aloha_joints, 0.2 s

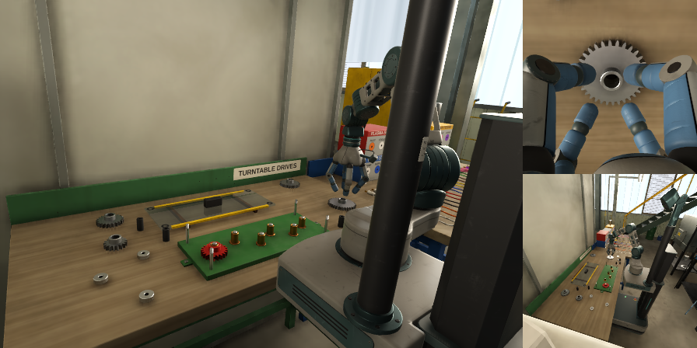R joints 85 -60 23 106 1 51 -70, 416 -329 68, -1 -1 -100, 71 71 -1, 47, tips 0 -33 157, 33 0 157, 0 33 157, -33 0 157. Torso joints 586. Base. Camera -292 566 443, 77 -56 -30, -57 -82 6
[1.490, -1.055, 0.406, 1.853, 0.012, 0.885, -1.229, 0.29, 0.000, -0.033, 0.157, 0.033, 0.000, 0.157, 0.000, 0.033, 0.157, -0.033, 0.000, 0.157, 0.586, 0.000, 0.000, 0.000]

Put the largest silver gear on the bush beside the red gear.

[1.488, -1.055, 0.429, 1.862, 0.011, 0.853, -1.225, 0.23, 0.000, -0.028, 0.157, 0.028, 0.000, 0.157, 0.000, 0.028, 0.157, -0.029, 0.000, 0.157, 0.585, 0.000, 0.000, 0.000]
